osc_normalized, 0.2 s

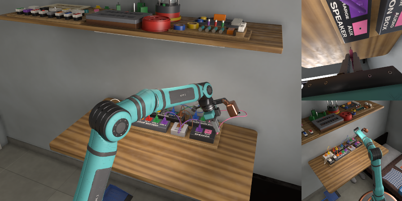R 841 -229 102, 12 -44 -89, 96 27 0, 10. Base. Camera -248 -594 864, 71 52 -48, 59 -81 1

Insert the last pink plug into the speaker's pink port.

[0.000, 0.000, 0.000, 0.000, 0.000, 0.000, 0.84, 0.000, 0.000, 0.000]
